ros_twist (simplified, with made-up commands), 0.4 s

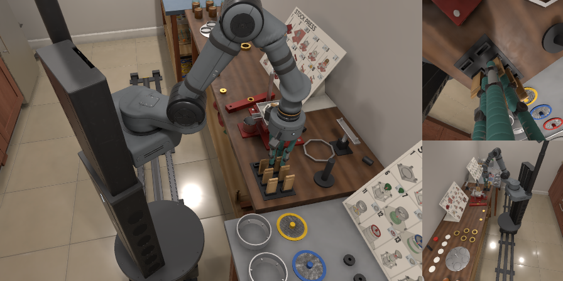R 355 -324 874, 0 0 -100, 90 -44 0, 26. Base. Camera -219 -708 1648, 42 55 -72, 79 -62 -1

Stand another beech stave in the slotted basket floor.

twist: {linear: {x: -0.001, y: -0.001, z: -0.001}, angular: {x: 0.00, y: 0.00, z: 0.00}}
gripper: {position: 0.000}
cmd_vel: {linear: {x: 0.000, y: 0.000}, angular: {z: 0.000}}
